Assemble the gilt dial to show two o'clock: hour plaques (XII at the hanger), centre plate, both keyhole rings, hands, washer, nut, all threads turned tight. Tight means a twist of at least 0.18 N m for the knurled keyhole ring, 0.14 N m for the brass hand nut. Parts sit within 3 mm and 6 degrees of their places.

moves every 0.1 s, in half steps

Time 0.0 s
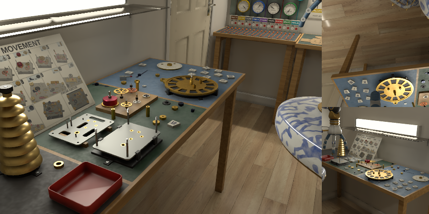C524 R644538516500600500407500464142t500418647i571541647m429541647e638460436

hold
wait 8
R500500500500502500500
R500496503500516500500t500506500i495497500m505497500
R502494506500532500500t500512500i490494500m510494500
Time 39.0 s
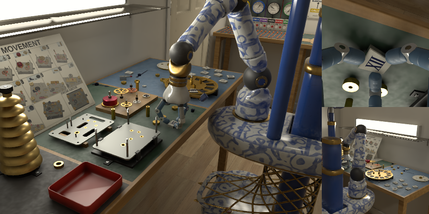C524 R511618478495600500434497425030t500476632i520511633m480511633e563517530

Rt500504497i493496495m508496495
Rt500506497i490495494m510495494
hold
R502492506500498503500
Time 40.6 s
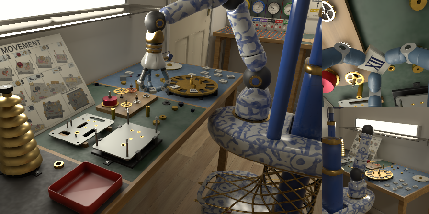C524 R491599509497600498529499404029t500478631i520510632m480511633e564516545

R468500518504472495500
R480500510503482498500
R492500503502494499500
hold
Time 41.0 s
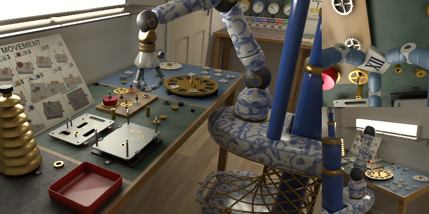C524 R486599512500600500542500409029t500478631i520510632m480511633e558519547

hold
hold
B497496500
B492489500
Rt500504498i490497494m511496494 B487480500
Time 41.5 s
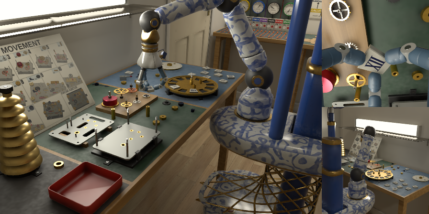C524 R490599514500600500542500409029t500478631i520510632m480511633e560519548

B483473500
B478468500
B475464500
B473460500
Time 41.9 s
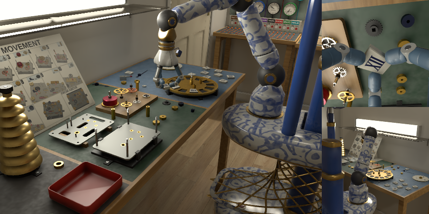C524 R506599522500600500542500409029t500478631i520511632m480511633e575519555

B472458499
B471457499
B473460500
B475462500
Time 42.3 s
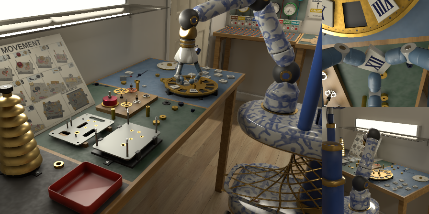C524 R526599533500600500542500409029t500478631i520511632m480511633e595519566

B478467500
B481472500
B485479500
B491487500
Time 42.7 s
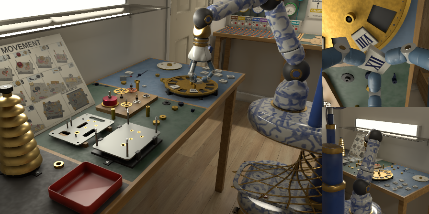C524 R538599539500600500542500409029t500478631i520511632m480511633e609519573

B496494500
hold
hold
R491496519497504500500
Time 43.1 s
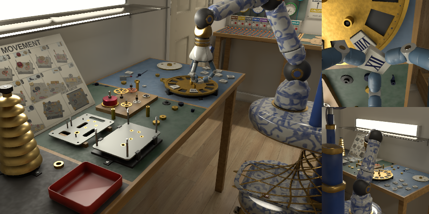C524 R538599540500600499542500409029t500478631i520511632m480511633e610519574

R479492540494510499500t500505497i487497493m513496492
R463488558490518497500t500506497i487496493
R448484572489522495500
R435484581490524493500m514496492
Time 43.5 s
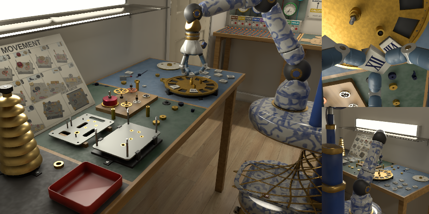C524 R529596553502600492528492404029t500478631i520511633m480511633e607522579

R422486580492522489500
R418490574495512486500t500505498
R419496566498500487500
R431506555500476490500
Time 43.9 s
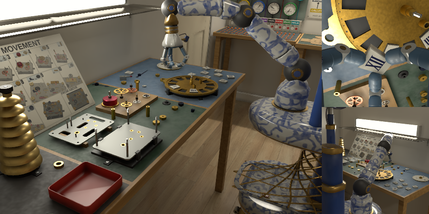C524 R512594569512599488523486404029t500478631i520511633m480511633e588539583

R447516543502446496500
R477526529504432505500
R506532515503430510500
R523530508499436516500
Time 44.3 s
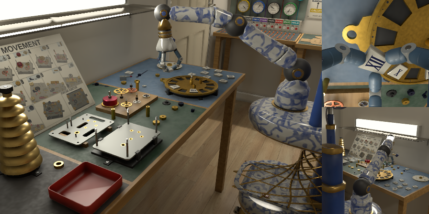C524 R508600575513599495562487422029t500478632i520511633m480511633e580548582

R528532502498446518500
R532530499497458517500
R526522499497470512500
R517514500497482510500i486496492
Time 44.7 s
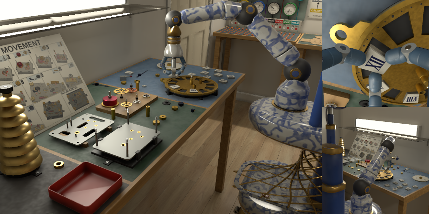C524 R514607575502600495586496449029t500478632i520511633m480511633e592537590

R507506500
hold
R499500498500500500500
hold
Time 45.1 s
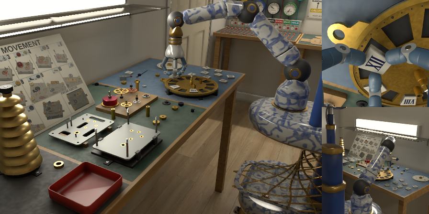C524 R515607575501600495587497451029t500478632i520511633m480511633e594535591

R500504500501500502500
R499516498505502504500
R500520497505502504500
R500514497
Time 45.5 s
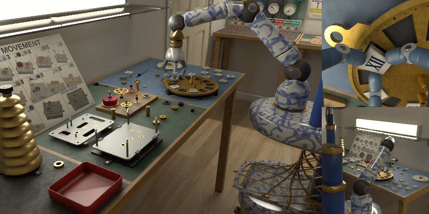C524 R515610575499600497587500450029t500478632i520511633m480511633e594535591

R501510502
R500510500
R500506500
hold
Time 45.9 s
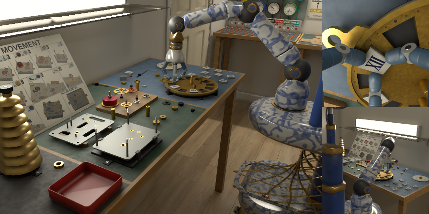C524 R515612575499600497587500450029t500478632i520511633m480511633e594535591

hold
Rt500504498i489496493m511496493
Rt500501499i495499498m505499498
Rt500499500i501500500m499500500
Ri501501500m499501500
Rt500498500i502501500m498501500
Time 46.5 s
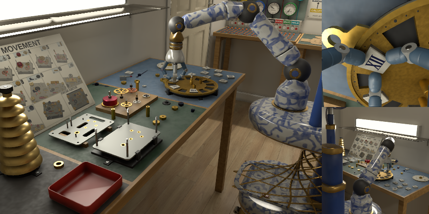C524 R515612575499600497587500450030t500477632i521511633m480511633e594535591

Rt500497500i503502500m497502500
Rt500496501i504502500m496502500
Rt500496501m497502500
Ri501501500
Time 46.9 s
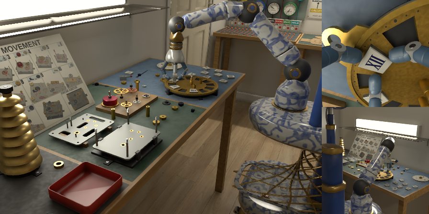C524 R515612575499600497587500450039t500473632i524513633m476514633e594535591

hold
hold
R500498500
R501494502
R505484506500508500500
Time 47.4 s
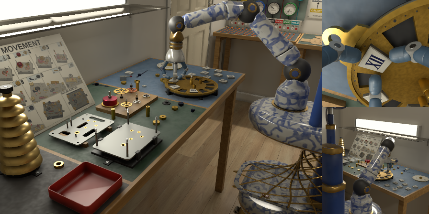C524 R515611575499600497586500449040t500472633i524514633m475514633e594535591

R508476514500518500500
R518478529502538499500
R527486545502558499500
R533492553499570498500
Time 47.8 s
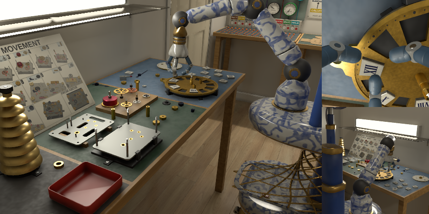C524 R519607583498600499564500423040t500472633i524514633m475514633e599531591

R535494556499576498500
R537496562500580497500
R536498560500578497500
R536502560500578497500
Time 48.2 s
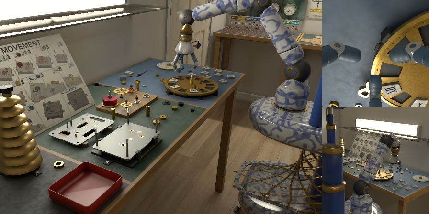C524 R527607594499600499515499401040t500472633i524514633m475514633e607526591

R536502560502578499500
R536504560502578499500
R535508556500576500500
R532512551500568500500
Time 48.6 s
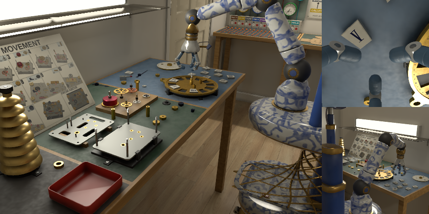C524 R535608608499600500456500410040t500472633i524514633m475514633e612522591

R526514543502556499500
R519518530500540497500
R511522519500524500500
R504516509500512500500
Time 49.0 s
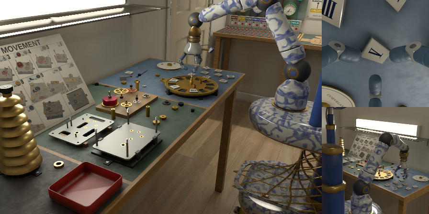C524 R539613615500600500428500430040t500472633i524514633m475514633e613522592

hold
hold
R500512497500498500500
R502524496
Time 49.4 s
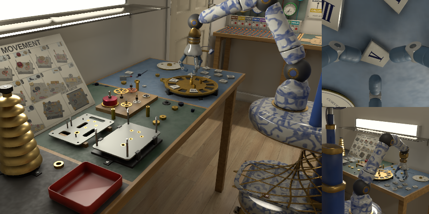C524 R540615615500600500428500430040t500472633i524514633m475514633e612523592

R502522496500498500500
R502516499
hold
R500502500
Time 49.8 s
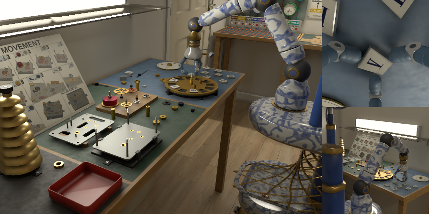C524 R540618615500600500429500430040t500472633i524514633m475514633e612523593

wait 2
Rt500504500i497499500m503499500
Rt500506500i495498500m505498500
Ri495497500m505497500
Rt500503500i495497500m504497500
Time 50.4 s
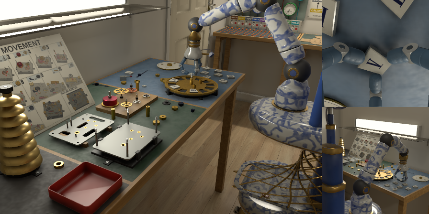C524 R540618614500600500429500430031t500477633i520512633m479512633e612523593

Rt500502500i495497500m505497500
Rt500499499i498499498m502499498
Rt500501498i495497496m506497496
Rt500504497i491495494m509495494
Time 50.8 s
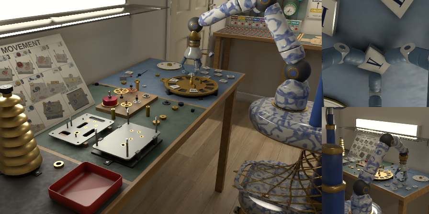C524 R540618614500600500429500430029t500477632i520511633m480511633e612523593

R500496500t500505497i490496494m510495494
R500478497
R503458490500504500500
R511444470500514500500
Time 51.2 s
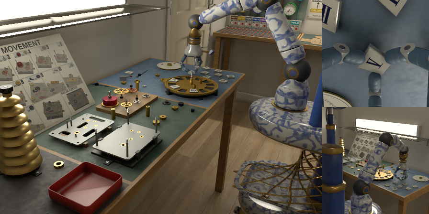C524 R540613614500600500428500431029t500477632i519510633m480511633e613522591

R519440447498524501500
R527448424500534500500
R529464407499540498500
R530480402499542498500
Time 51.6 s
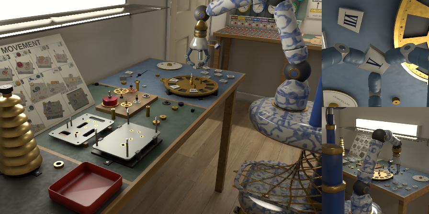C524 R545602598500600501413500450029t500477632i519510633m480511633e621515581

R532490401497544500500
R532500401497544500500
R530508405497542500500
R526514417499536498500
